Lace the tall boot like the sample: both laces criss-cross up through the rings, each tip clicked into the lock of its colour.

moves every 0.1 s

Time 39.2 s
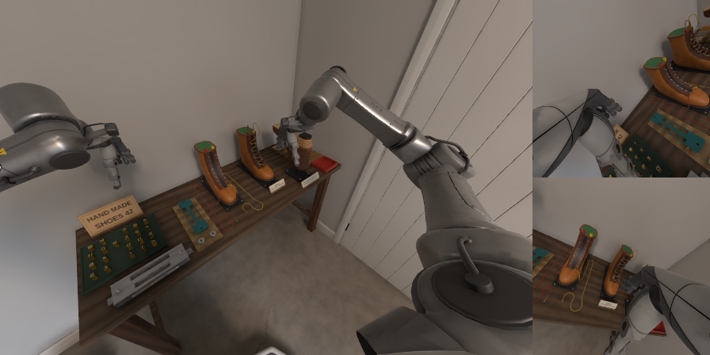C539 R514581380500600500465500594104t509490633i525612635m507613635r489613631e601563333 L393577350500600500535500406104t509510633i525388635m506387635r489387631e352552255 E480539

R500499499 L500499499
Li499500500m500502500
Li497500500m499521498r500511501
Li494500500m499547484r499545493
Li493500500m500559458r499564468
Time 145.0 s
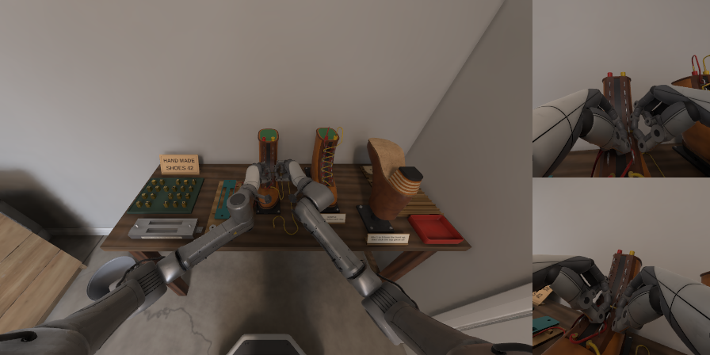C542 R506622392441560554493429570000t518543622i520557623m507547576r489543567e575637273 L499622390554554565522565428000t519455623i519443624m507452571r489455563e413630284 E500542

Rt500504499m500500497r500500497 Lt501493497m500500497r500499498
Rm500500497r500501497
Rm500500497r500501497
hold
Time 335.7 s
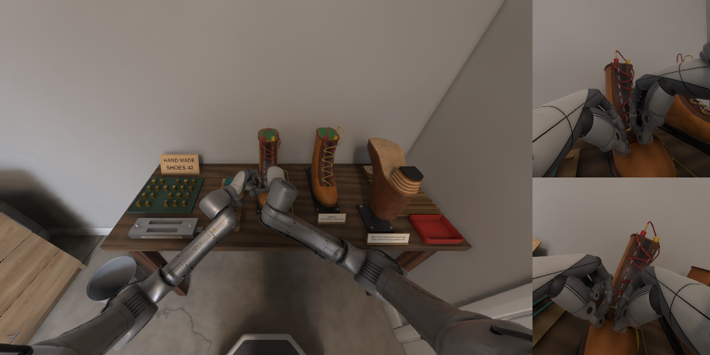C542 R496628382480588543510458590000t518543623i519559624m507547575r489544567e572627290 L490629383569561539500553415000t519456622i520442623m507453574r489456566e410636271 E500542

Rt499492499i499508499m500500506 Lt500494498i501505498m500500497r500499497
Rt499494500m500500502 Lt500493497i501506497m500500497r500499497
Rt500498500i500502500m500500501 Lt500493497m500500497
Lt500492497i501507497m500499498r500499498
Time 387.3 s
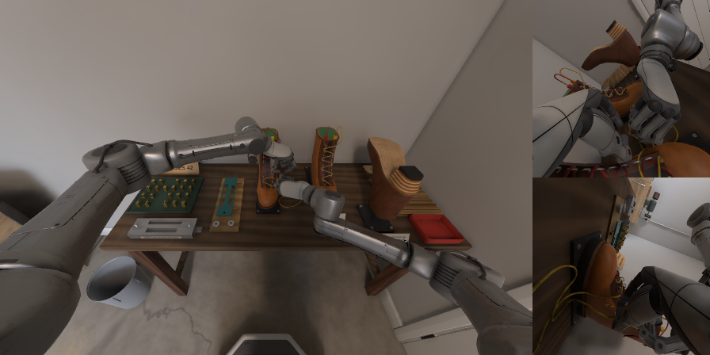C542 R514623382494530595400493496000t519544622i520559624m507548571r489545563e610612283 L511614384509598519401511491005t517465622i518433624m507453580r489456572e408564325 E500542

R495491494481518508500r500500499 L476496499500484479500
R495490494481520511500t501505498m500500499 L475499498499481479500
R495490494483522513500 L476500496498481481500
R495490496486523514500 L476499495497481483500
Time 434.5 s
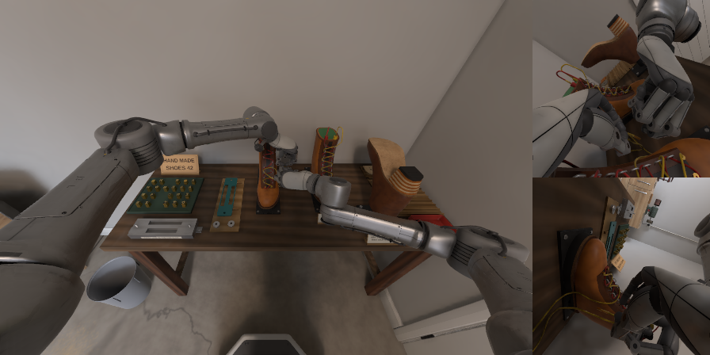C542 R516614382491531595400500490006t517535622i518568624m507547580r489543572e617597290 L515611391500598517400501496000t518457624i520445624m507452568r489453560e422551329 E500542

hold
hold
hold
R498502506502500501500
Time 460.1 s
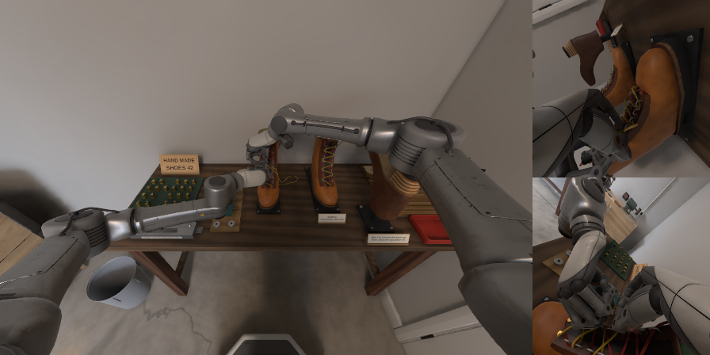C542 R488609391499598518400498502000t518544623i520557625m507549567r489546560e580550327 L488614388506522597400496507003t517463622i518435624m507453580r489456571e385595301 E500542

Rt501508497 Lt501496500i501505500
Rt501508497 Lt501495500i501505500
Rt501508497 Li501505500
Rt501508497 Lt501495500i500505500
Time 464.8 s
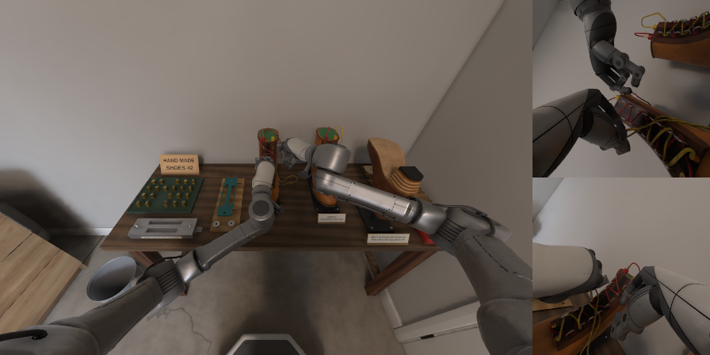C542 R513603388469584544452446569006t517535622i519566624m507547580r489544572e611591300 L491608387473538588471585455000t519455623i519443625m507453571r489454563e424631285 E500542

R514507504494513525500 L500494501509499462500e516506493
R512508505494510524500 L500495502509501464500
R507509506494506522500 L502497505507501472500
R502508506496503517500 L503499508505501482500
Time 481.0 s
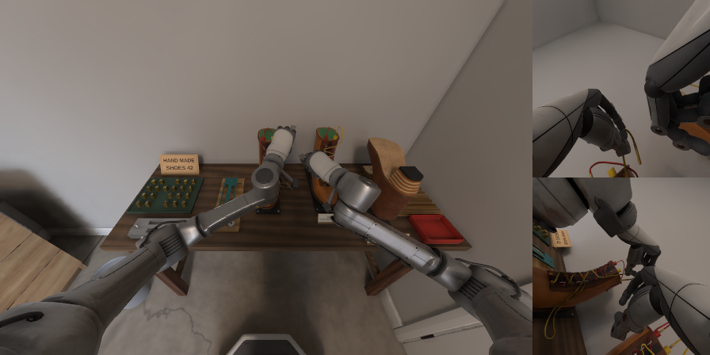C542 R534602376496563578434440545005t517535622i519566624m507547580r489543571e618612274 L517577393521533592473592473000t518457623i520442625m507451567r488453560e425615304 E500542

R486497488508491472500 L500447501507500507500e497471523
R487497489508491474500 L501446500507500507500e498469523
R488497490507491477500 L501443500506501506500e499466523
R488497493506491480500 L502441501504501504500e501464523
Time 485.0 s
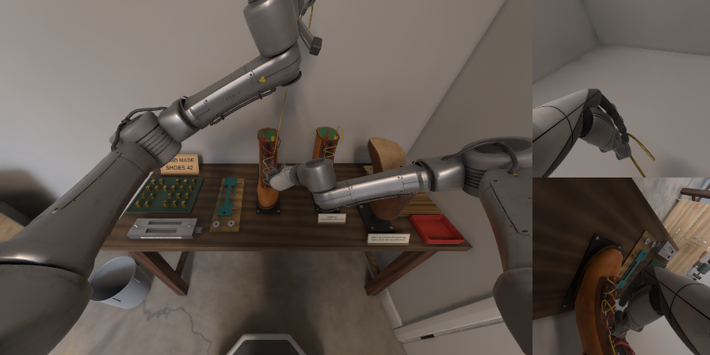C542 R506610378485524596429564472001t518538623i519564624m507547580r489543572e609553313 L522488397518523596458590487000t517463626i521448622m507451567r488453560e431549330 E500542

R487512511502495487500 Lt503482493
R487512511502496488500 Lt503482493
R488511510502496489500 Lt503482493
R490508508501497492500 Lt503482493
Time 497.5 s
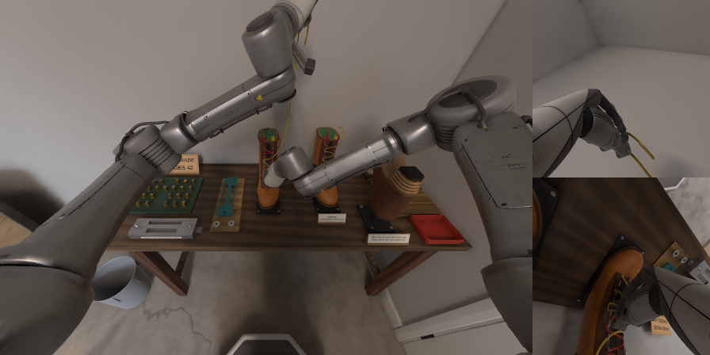C542 R503613385488527595461587470000t519546623i519560625m507549567r489547560e587531323 L521497397518523596458590487000t517461626i521448622m507451567r488453560e429556330 E500542

Rt501508496
Rt501508496
Rt501508496
Rt501508496
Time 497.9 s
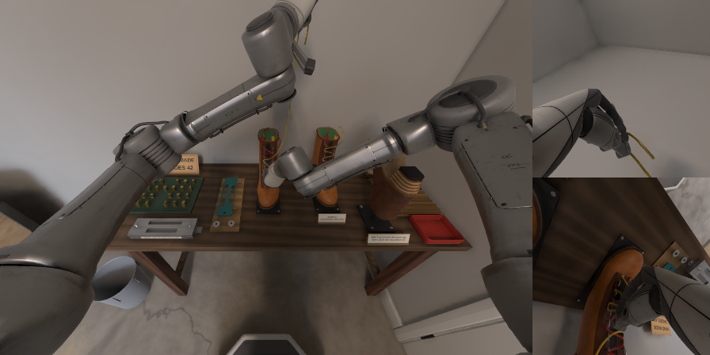C542 R503613385488527595461587470000t519546623i519560625m507549567r489547560e587531323 L521497397518523596458590487000t517461626i521448622m507451567r488453560e429556330 E500542

Rt501508496
hold
Rt501508497
Rt501508497
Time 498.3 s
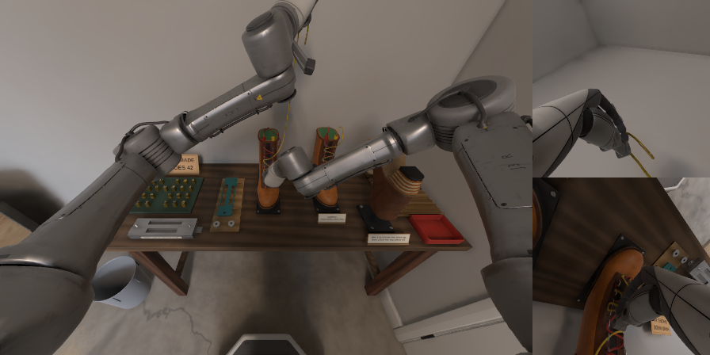C542 R503613385488527595461587470000t519546623i519560625m507549567r489547560e587531323 L521497397518523596458590487000t517461626i521448622m507451567r488453560e429556330 E500542

hold
Rt501508496
Rt501508496
Rt501508496
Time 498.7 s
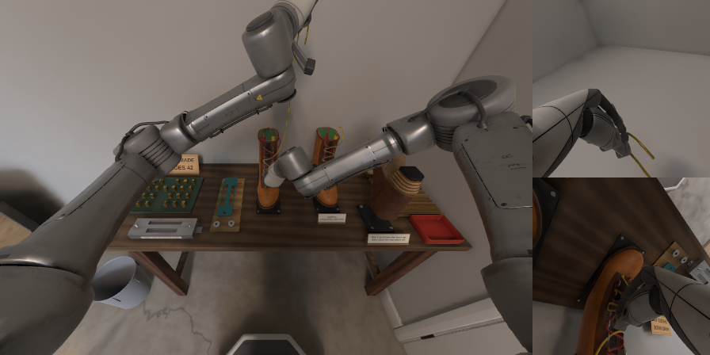C542 R503613385488527595461587470000t519546623i519560625m507549567r489547560e587531323 L521497397518523596458590487000t517461626i521448622m507451567r488453560e429556330 E500542

Rt501508496
Rt501508496
Rt501508496
hold
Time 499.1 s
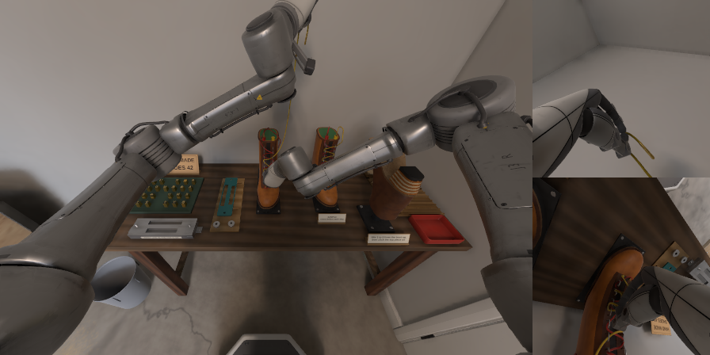C542 R503613385488527595461587470000t519546623i519560625m507549567r489547560e587531323 L521497397518523596458590487000t517461626i521448622m507451567r488453560e429556330 E500542

Rt501508497
Rt501508497
R501499498501500500500
R502497499502500500500t501508496 L500497498
R502494502504500500500t501508496 L500495498
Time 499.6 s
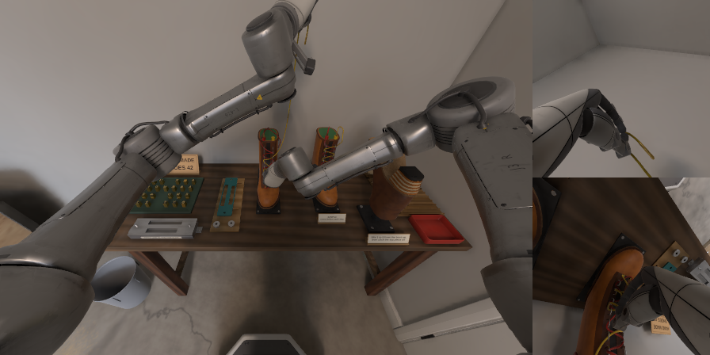C542 R503612386488526596461587471000t519546623i519560625m507549567r489547560e588532323 L521496397518523596458590487000t517461626i521448622m507451567r488453560e430556330 E500542

R502492505505500500500t501508496 L501493498
R500490507507500500500t501507497 L501492498
R497490509507500500500 L501490499
R495492510507500500500 L500489499
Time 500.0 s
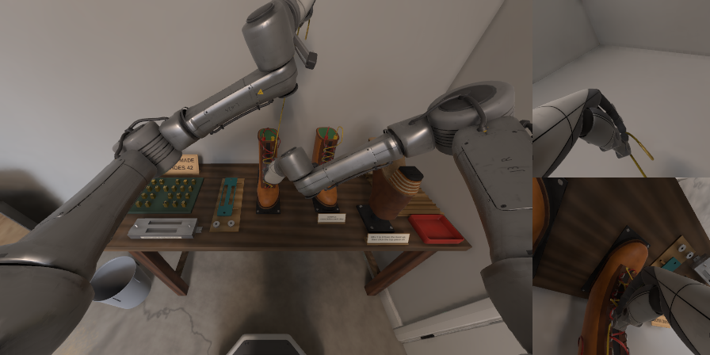C542 R503608389488518598461590479000t519546623i519559625m507549567r489547560e588533323 L521493397518523596458590487000t517461626i521448622m507451567r488453560e430553330 E500542

R494494510507500500500 L500489498e500491500
R492496509507500500500 L501489498
R491498508507500500500 L501489498
R492500507506500500500 L501490498
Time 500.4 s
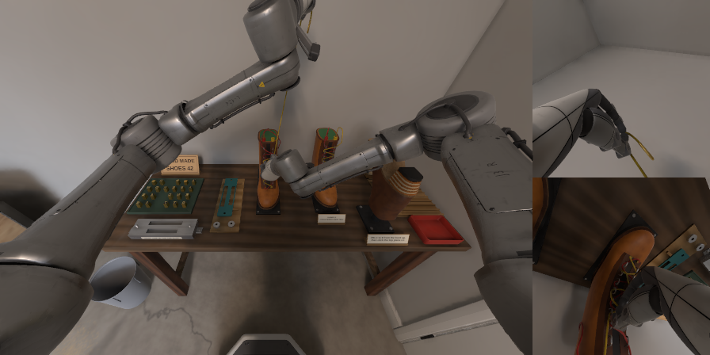C542 R500607394488508599461591488000t519546623i519559625m507549567r489547560e586538325 L522490397518523596458590487000t517461626i521448622m507451567r488453560e431550330 E500542

R494499506504500500500 L500491498
R495499504503500500500 L500494498
L499496498
hold
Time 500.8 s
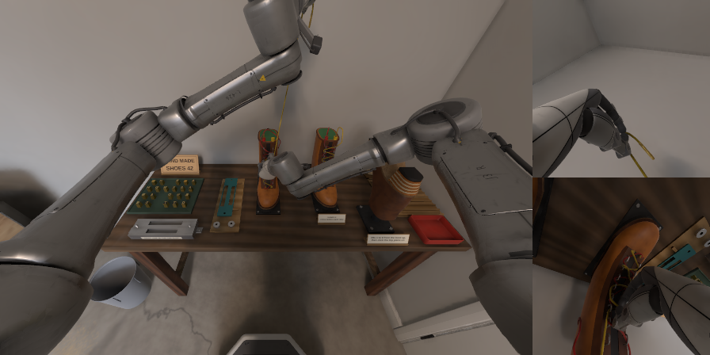C542 R498607396489503599461592492000t519546623i519559625m507549567r489547560e584541326 L522488397518523596458590487000t517461626i521448622m507451567r488453560e432548330 E500542

hold
hold
hold
hold
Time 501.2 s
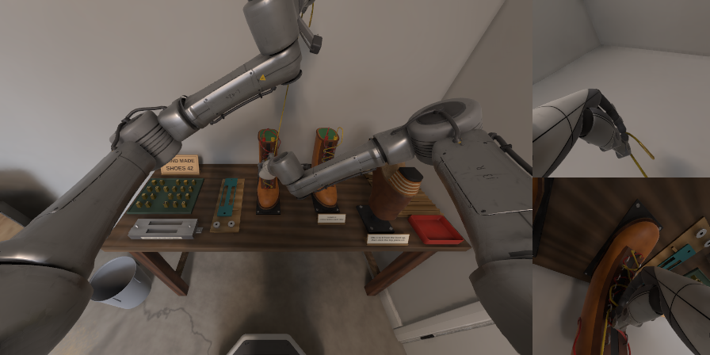C542 R498607396488503599461592492000t519546623i519559625m507549567r489547560e584541326 L522488397518523596458590487000t517461626i521448622m507451567r488453560e432548330 E500542

L499499498
R500499500
hold
L499499498
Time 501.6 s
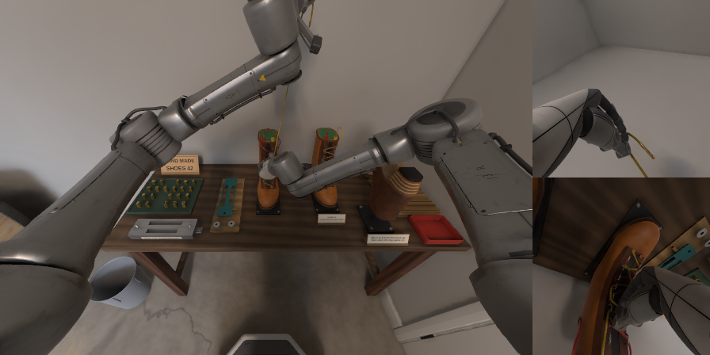C542 R498607396488503599461592492000t519546623i519559625m507549567r489547560e584541326 L522488397518523596458590487000t517461626i521448622m507451567r488453560e432548330 E500542

hold
hold
R499499498
R499499497499500500500
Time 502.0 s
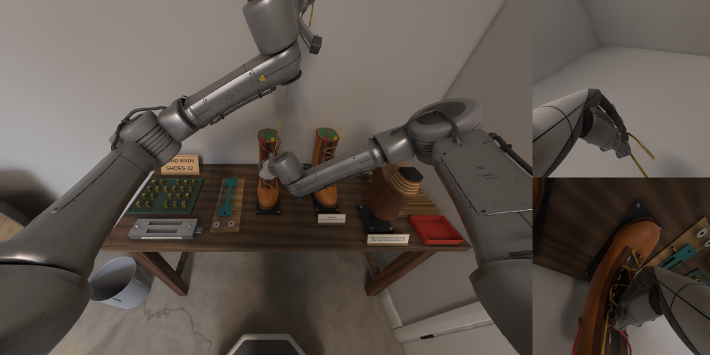C542 R498607396488503599461592492000t519546623i519559625m507549567r489547560e584541326 L522488397518523596458590487000t517461626i521448622m507451567r488453560e431548330 E500542

R498500495498500500500
R496501494497500500500
R494502494497500500500
R494503496497500500500
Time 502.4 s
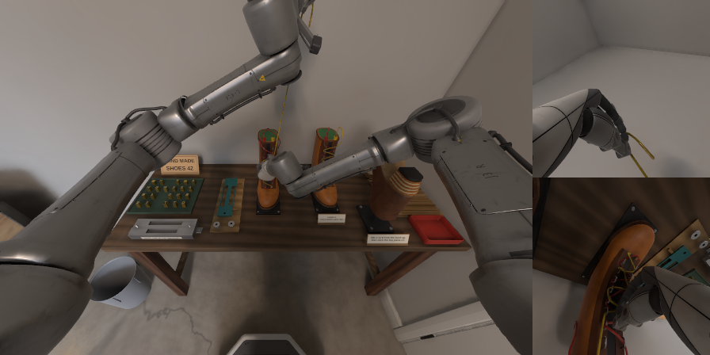C542 R497608394488507599461591489000t519546623i519559625m507549567r489547560e583540326 L522488397518523596458590487000t517461626i521448622m507451567r488453560e431548330 E500542

R494504498496500500500
R495504499e492497502
R496502499498500500500
hold
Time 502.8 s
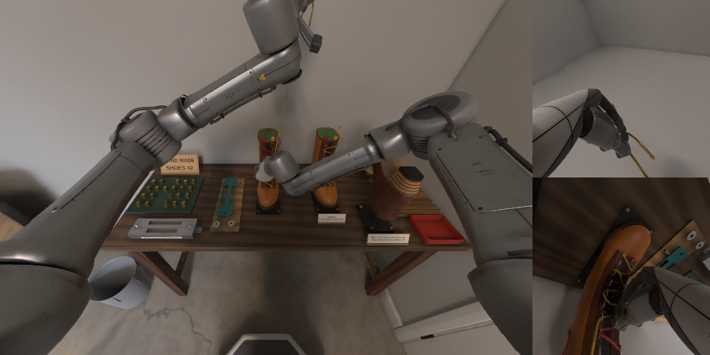C542 R495610394488511599461591485000t519546623i519559625m507549567r489547560e580538327 L522487397518523596458590487000t517461626i521448622m507451567r488453560e432548330 E500542

R499499499
hold
hold
hold
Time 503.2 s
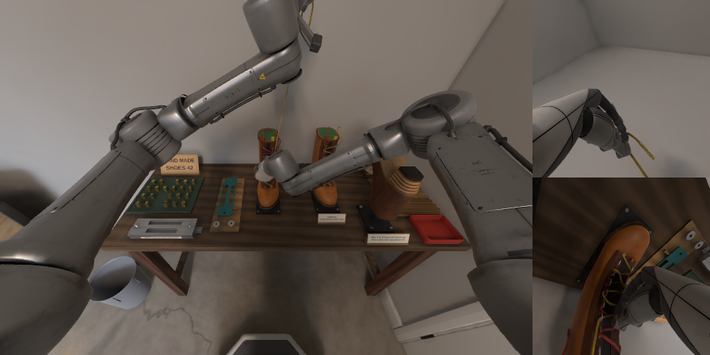C542 R494610394489512599461591484000t519546623i519559625m507549567r489547560e580538327 L522487397518523596458590487000t517461626i521448622m507451567r488453560e431548330 E500542

hold
hold
hold
Rt501507497m500500501
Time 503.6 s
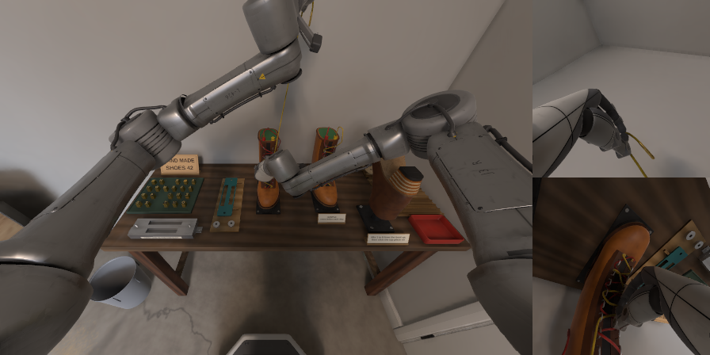C542 R494610394489512599461591484000t519546623i519559625m507549567r489547560e580538327 L522487397518523596458590487000t517461626i521448622m507451567r488453560e431548330 E500542

Rt500503498i501495497m500499504r500498503
Rt499495499i500501498m500499506r500499505
Rt498491500i499505499m500499507r500496508
Rt499491500m500499509r500499506
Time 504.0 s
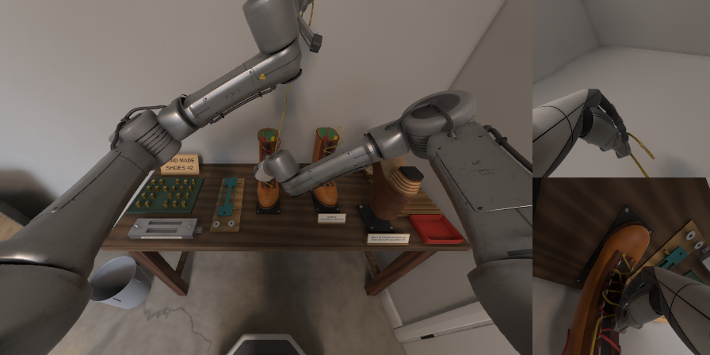C542 R494610394488512599461591484000t518542622i519561624m507548573r489545565e580538327 L522487397518523596458590487000t517461626i521448622m507451567r488453560e432548330 E500542

Rt499493500i499504500r500499505
Rt500498500m500499504r500500504
Rm500500502
R500499498
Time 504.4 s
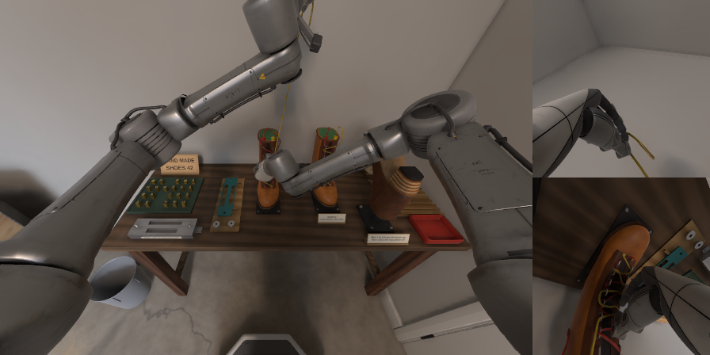C542 R494610394489512599461591485002t517536622i519564623m507546579r489544571e580538327 L522487397518523596458590487000t517461626i521448622m507451567r488453560e431548330 E500542

R500497495498499501500 L500497498
R501494490496498503500 L500495498
R503488483492497508500 L501491498
R507484479488496513500i500499500 L502489498
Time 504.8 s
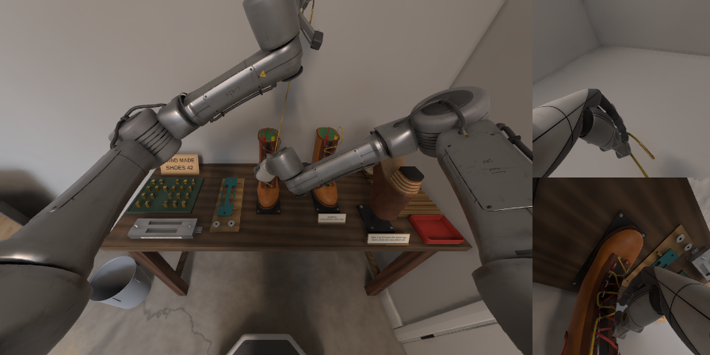C542 R495609391486516598458588480003t517537622i518565624m507547580r489544572e584535325 L522486397518523596458590487000t517461626i521448622m507451567r488453560e432547330 E500542

R511483479486497520500 L502490497
R515486479486499525500 L501493498
R518489482488501529500 L500495499
R519491485491502530500 L500496499
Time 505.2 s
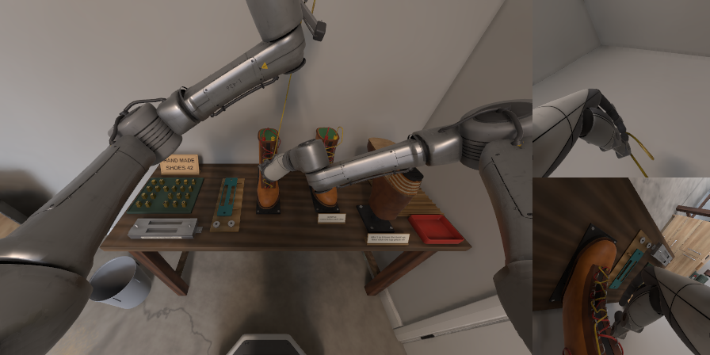C542 R499603383477529593434566463003t517537622i518565624m507547580r489544572e605541316 L523483397518523596458590487000t517461626i521448622m507451567r488453560e433545331 E500542

R519494487494505528500
R518496487496508525500 L499497498
R517498489497511521500
R516498491498514518500
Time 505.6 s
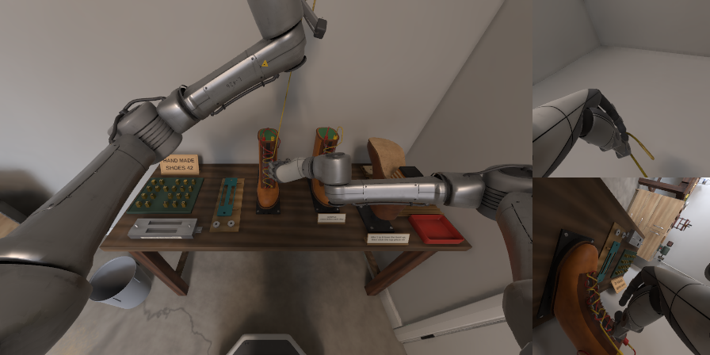C542 R508601377475528593410528467003t517537622i518565624m507547580r489544572e620565303 L523482397518523596458590487000t517461626i521448622m507451567r488453560e433544331 E500542

R515498490497516516500
R514498489496516515500
R513497491496513513500
R510497493497509511500
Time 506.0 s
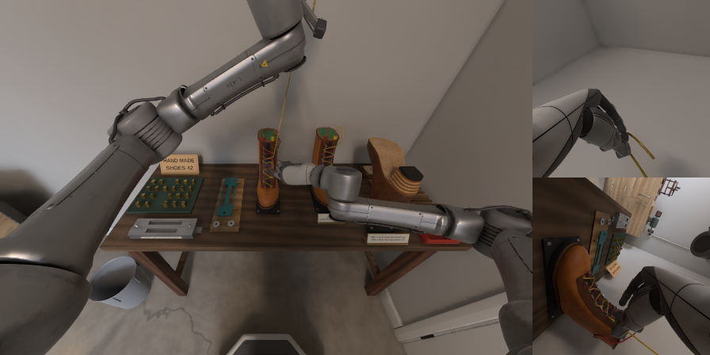C542 R515600373489531595401506486003t517537622i518565624m507547580r489544572e623583293 L523482397518523596458590487000t517461626i521448622m507451567r488453560e433544331 E500542

hold
R500499498500501502500
R499499499
hold
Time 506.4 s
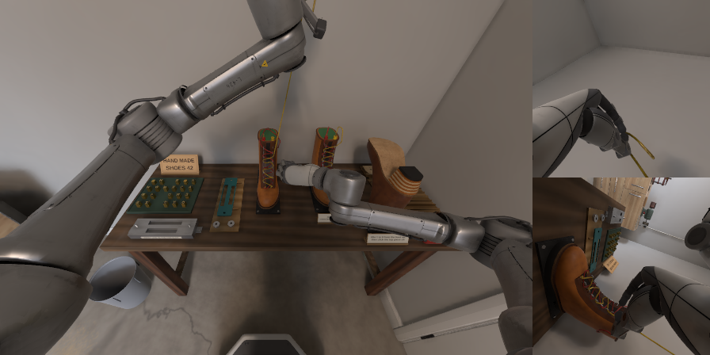C542 R516600372490531594401500490003t517537622i518565624m507547580r489544572e623587290 L523482397518523596458590487000t517461626i521448622m507451567r488453560e433544331 E500542

hold
hold
R498499499
L498498498
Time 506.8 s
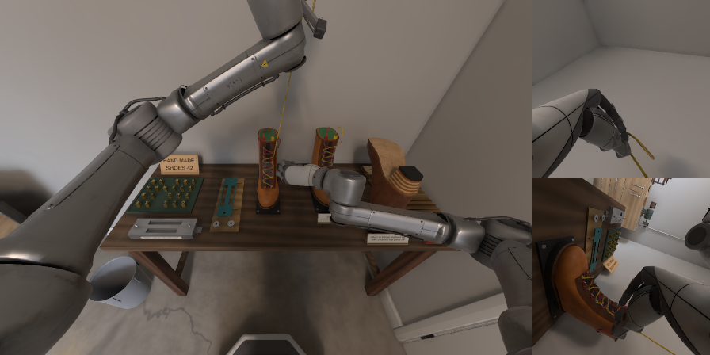C542 R516600372490531595401500490003t517537622i518565624m507547580r489544572e623587290 L523482397518523596458590487000t517461626i521448622m507451567r488453560e433544331 E500542

hold
R499499498
hold
hold
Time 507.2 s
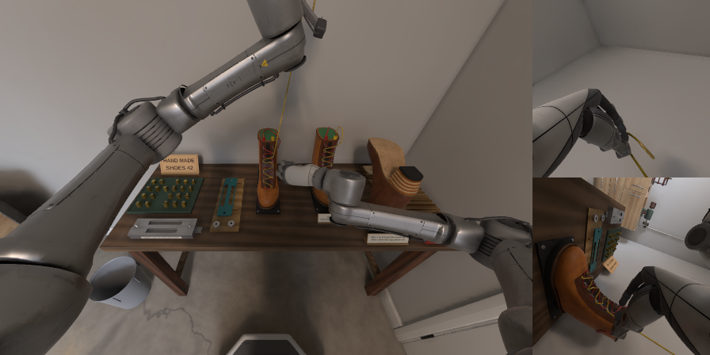C542 R516600372490531595401500490003t517537622i518565624m507547580r489544572e623587290 L523482397518523596458590487000t517461626i521448622m507451567r488453560e433544331 E500542

hold
L499497498
L499495498
L499493498
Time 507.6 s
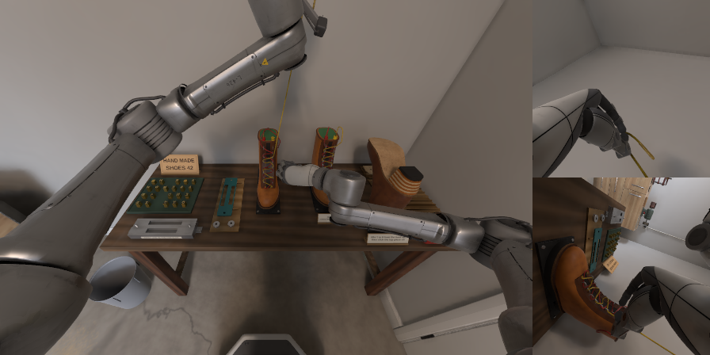C542 R516600372490531595401500490003t517537622i518565624m507547580r489544572e623587290 L523481397518523596458590487000t517461626i521448622m507451567r488453560e433543331 E500542

L500493499
L500493499
L499493498
L499493498e500495500
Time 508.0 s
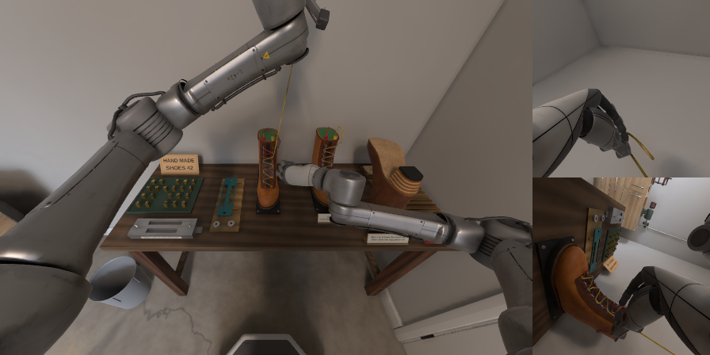C542 R516600372490531595401500490003t517537622i518565624m507547580r489544572e623587290 L523479397518523596458590486000t517461626i521448622m507451567r488453560e434541330 E500542

L499492498501500500500e500495500
L499492497e501495499
L500492497
L500491497
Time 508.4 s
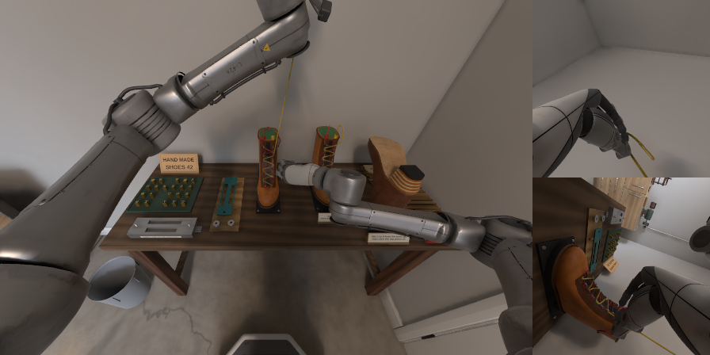C542 R516598372490531594401500490003t517537622i518565624m507547580r489544572e624586290 L524475397518522596458590487000t517462626i521448622m507451567r488453560e434538330 E500542

L500490496t503483493
R499500497 L498501496t503482493
Lt503481493
Lt503482493
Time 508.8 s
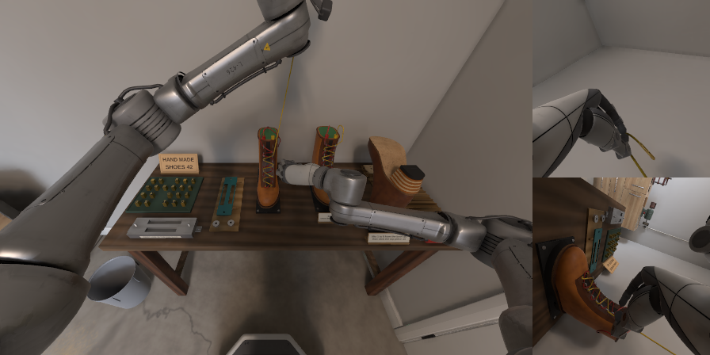C542 R516599371490531594401500490003t517537622i518565624m507547580r489544572e624586290 L524476397518522596458590487000t517462627i521449622m507451567r488453560e434538330 E500542

Lt503482493
Lt503482493
Lt503482493
Lt503482493
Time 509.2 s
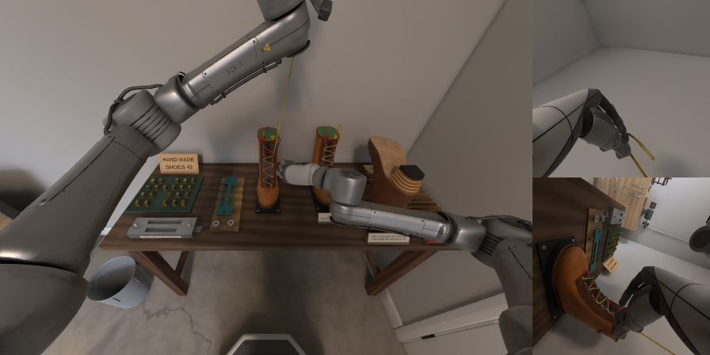C542 R516599372490531594401500490003t517537622i518565624m507547580r489544572e623586290 L524476397518522596458590487000t517462627i521448623m507451567r488453560e434538330 E500542

Lt503482493
Lt503482493
Rt500498500i500501500 L498500500499501501500t503482493
L498507505498502502500t503482493i501506497
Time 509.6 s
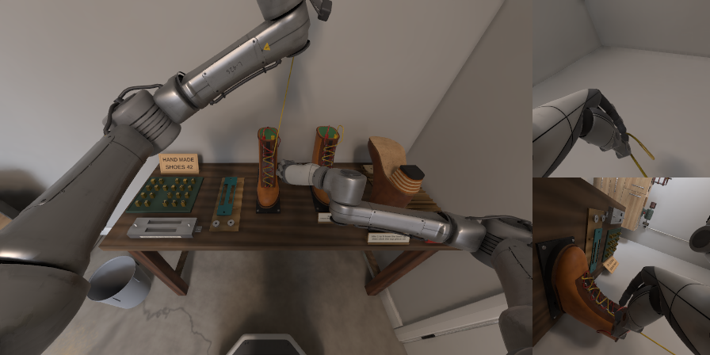C542 R516599372490531594401500490003t517537622i518565624m507547580r489544572e623586290 L524476397518523596457590487000t517461627i521448623m507451567r488453560e434538330 E500542

L499518512495503505500t503483493
Ri500501500 L501533521490505509500
L503545525486507512500
L503553523484508513500t502487494e486492498
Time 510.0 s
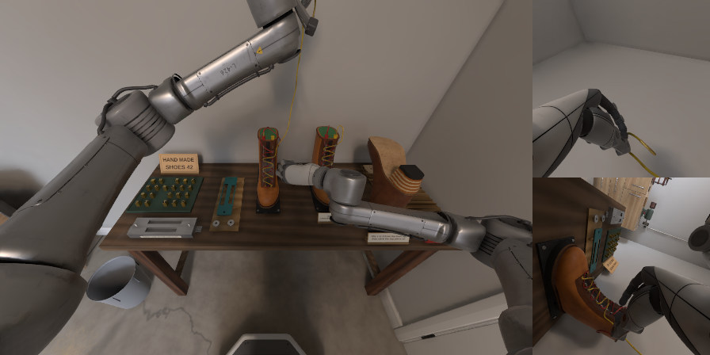C542 R516599372490531595401500490005t517535622i519566624m507547580r489544572e623586290 L525489405521537590446581479000t518457626i522447624m507451567r488453560e430538330 E500542

L501558516483509514500t502487494
L500564506482510515500t502487494
L500568498483510515500t502487494
R499499499 L499570497484510514500t502487494
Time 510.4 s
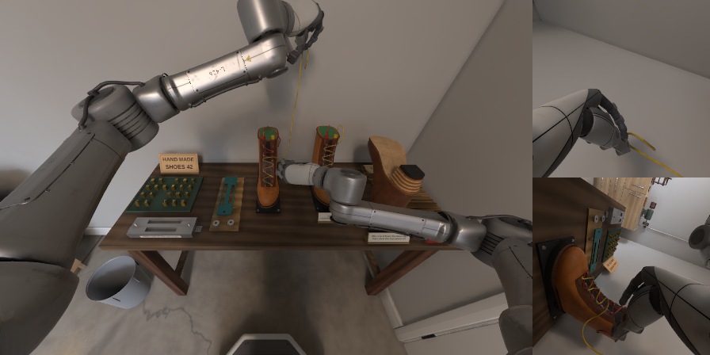C542 R516598372490531595401500490005t517535622i519566624m507547580r489544572e624586291 L526513409522559577429564471000t518457626i522447624m507451567r488453560e423536329 E500542

L499570497484510513500t502487494
L498570499484510512500t502487494e496498499
L498569500485510511500t502487494
L497568502486510511500t502487494
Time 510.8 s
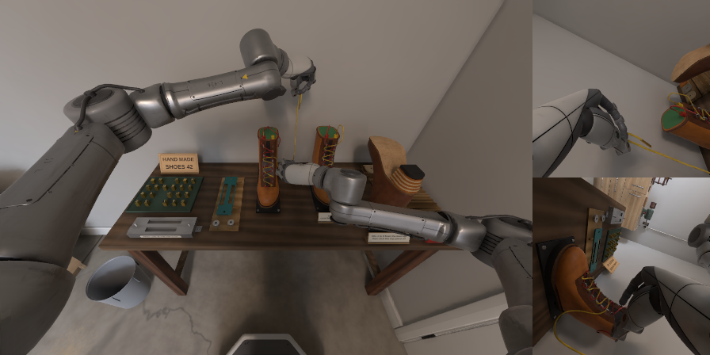C542 R516598372490531595401500490005t517535622i519566624m507547580r489544572e624586291 L526549408518580557413540471000t518457626i522447624m507451567r488453560e420536329 E500542

L497569503486511511500t502487494
R499499500 L496569503486511511500t502487494
R499500503 L495564501486510511500t502487494
R499502508 L493552494488510509500t502487494
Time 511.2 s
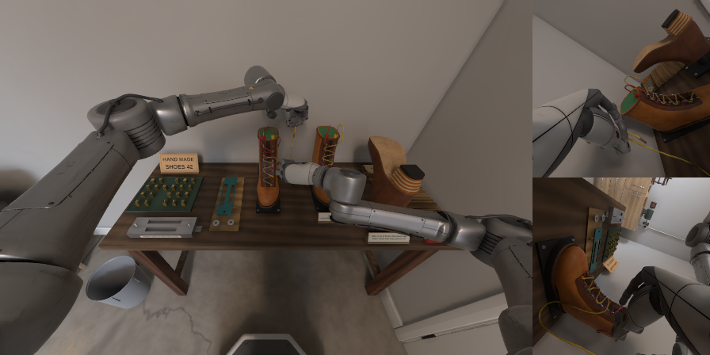C542 R516598373490531595401500490005t517535622i519566624m507547580r489544572e623586291 L524579410511592537404520479000t518457626i522447624m507451567r488453560e427541330 E500542

R499504512 L489540487491509508500t502487494
R498505517 L486528481493508507500t502487494
R497506520 L485522478493507506500t502487494
R498507520 L485519477493507506500t502487494e495504500
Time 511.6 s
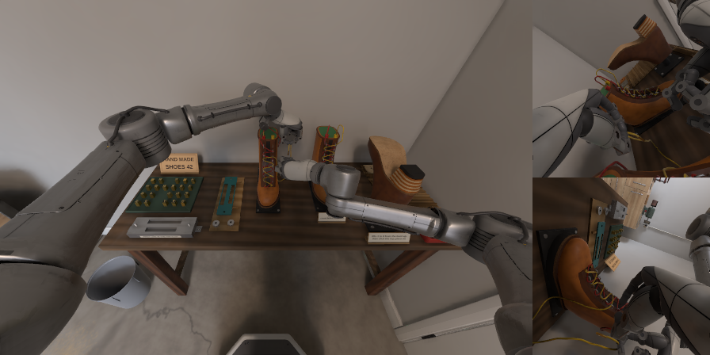C542 R516601380490531594401500490005t517535622i519566624m507547580r489544572e621587293 L519594402506597524401508490000t518457626i522447624m507451567r488453560e427547330 E500542

R499506518500501501500 L486517480494506506500t502487494e496502500
R499503513 L491511483495504505500t502487494
R499501507 L495506488t502487494
R499500502 L497501493499501501500t502487494
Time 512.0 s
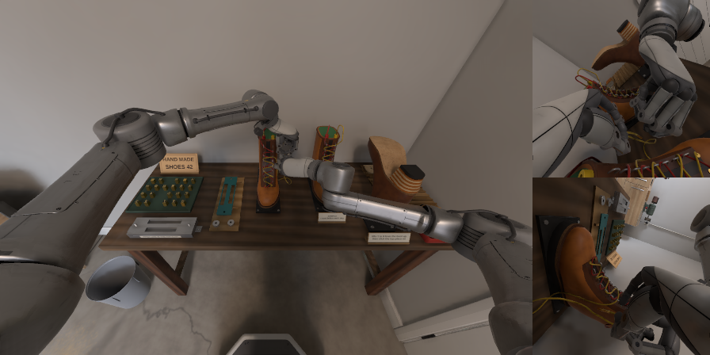C542 R516603386491531595400499491005t517535622i519566624m507547580r489544572e618588295 L515600395501598518400501496000t518457626i522447624m507451567r488453560e424547330 E500542

L498499497t502487494
Lt502487494
Lt502487494
Lt502487494
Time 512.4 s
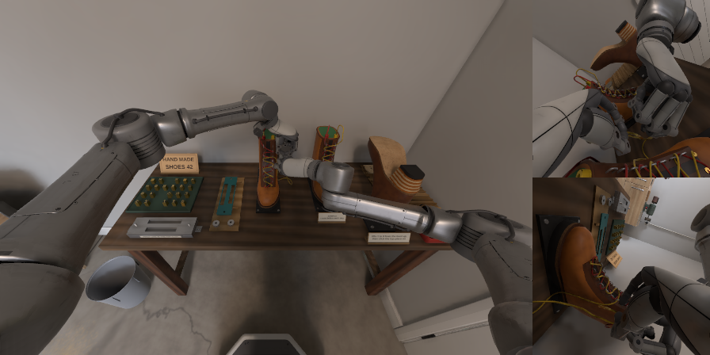C542 R516603386491531595400499491005t517535622i519566624m507547580r489544572e618589295 L515600395500598517400501496000t518457626i522447624m507451567r488453560e424547330 E500542

Lt502487494
Lt502487494
Lt502487494
Lt502487494
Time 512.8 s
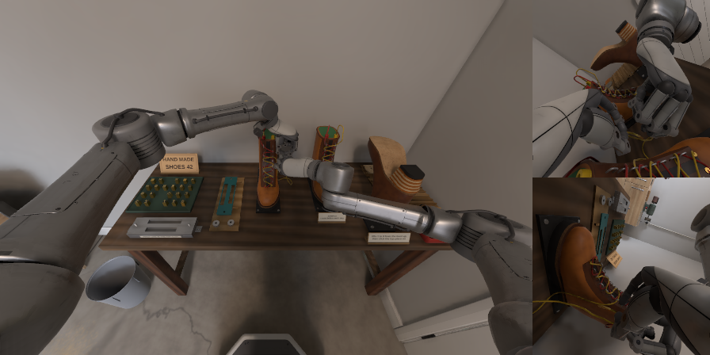C542 R516603386491531595400499491005t517535622i519566624m507547580r489544572e618589295 L515600395500599517400501496000t518457626i522447624m507451567r488453560e424547330 E500542

Lt502487494
Lt502487494
Lt502487494
Lt502487494
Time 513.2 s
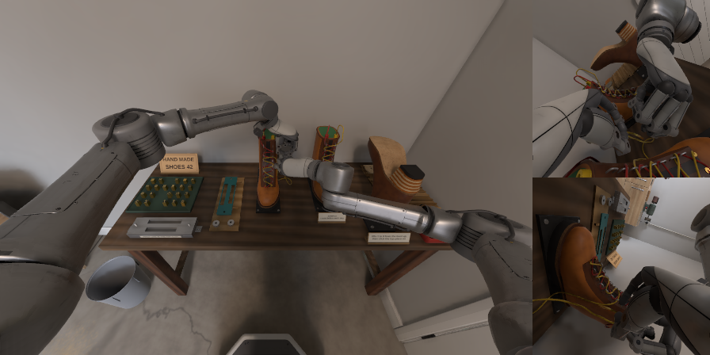C542 R516603386491531595400499491005t517535622i519566624m507547580r489544572e618589295 L515600395500599517400501496000t518457626i522447624m507451567r488453560e424547330 E500542

Lt502487494
Lt502487494
Lt502487494
Lt502487494
